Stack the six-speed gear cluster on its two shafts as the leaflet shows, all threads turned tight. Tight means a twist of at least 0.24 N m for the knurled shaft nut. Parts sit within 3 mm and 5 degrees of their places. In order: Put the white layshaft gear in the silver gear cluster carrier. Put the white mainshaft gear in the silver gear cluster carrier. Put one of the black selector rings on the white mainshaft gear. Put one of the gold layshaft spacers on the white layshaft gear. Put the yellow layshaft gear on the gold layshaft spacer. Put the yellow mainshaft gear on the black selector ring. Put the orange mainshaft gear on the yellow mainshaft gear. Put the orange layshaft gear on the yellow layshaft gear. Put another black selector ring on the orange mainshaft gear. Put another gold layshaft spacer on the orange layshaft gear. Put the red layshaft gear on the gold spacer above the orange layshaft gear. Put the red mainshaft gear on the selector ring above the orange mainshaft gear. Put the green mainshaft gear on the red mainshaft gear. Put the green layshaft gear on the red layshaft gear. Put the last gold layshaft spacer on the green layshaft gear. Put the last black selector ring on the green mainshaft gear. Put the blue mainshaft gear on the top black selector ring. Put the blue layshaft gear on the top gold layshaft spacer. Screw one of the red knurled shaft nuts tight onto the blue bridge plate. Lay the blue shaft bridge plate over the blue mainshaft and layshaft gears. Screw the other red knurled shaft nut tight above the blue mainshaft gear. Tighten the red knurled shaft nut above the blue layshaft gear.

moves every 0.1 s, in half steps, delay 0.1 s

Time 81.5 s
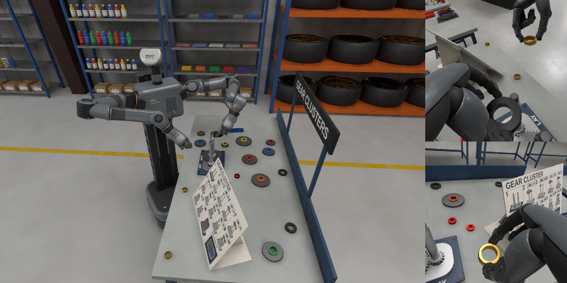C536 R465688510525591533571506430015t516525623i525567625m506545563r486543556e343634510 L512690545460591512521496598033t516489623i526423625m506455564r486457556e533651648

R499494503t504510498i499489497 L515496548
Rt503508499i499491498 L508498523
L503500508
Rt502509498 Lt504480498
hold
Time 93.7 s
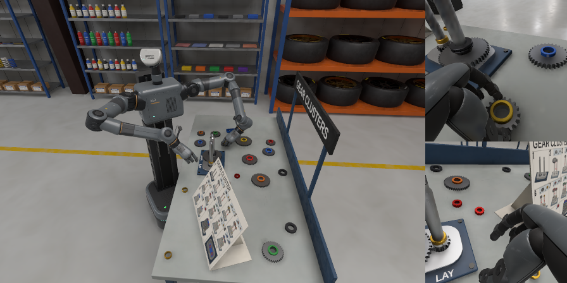C536 R468718516526591532570505429030t517515624i526578625m506544575r487540566e353647504 L524746595471591530565495576027t514485623i526426625m506456564r487458557e528654663

R464490486 L491424453500494500500
R472492487 L488422443501492502500
R484496494 L487424434501492502500
L487430430500490500500
L486434428500490500500
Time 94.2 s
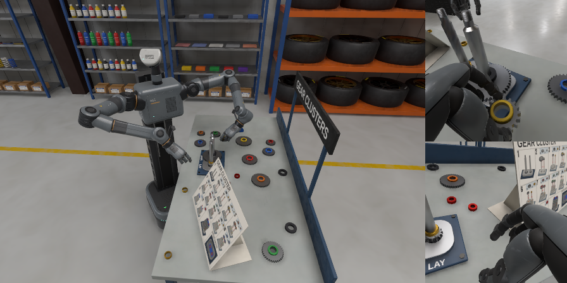C536 R460716513526591532571505429030t517515624i526578625m506544575r487540566e344644507 L521726580470591529560495580028t515485624i526426625m506455564r486457556e528648661

L485436423498490501500t505479497e514518471
L486440421500490500500
L485440419500490500500
L482442418500490500500
L483444417500490500500
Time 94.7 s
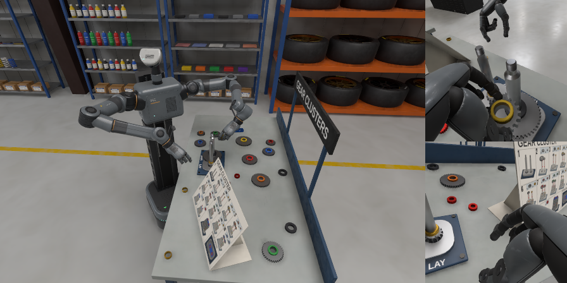C536 R461716513525591533571506429030t517515624i526578625m506544575r487540566e344644507 L517709558467591526553495585028t516485624i526426625m506455564r486457556e532654653

R500498500 L482444416500490500500
L483446417498490501500
L483450425497492499500
L485456433499492498500
L488464446t505479496
